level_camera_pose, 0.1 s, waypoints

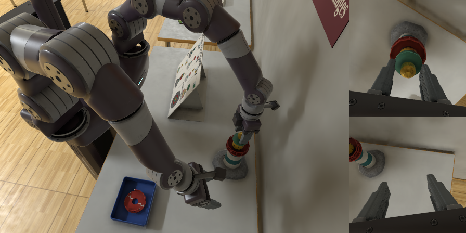R 88 632 224, 54 83 8, 15 0 -99, 68. L 228 682 449, 0 100 0, 12 0 -99, 45. Base. Camera 917, -2 78 62, 100 3 0
R522658306554583508515500401068 L557671362500600500512500401045 B500500500

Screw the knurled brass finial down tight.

R522658306555583509516500401068 L557671362500600501513501401045 B501500500
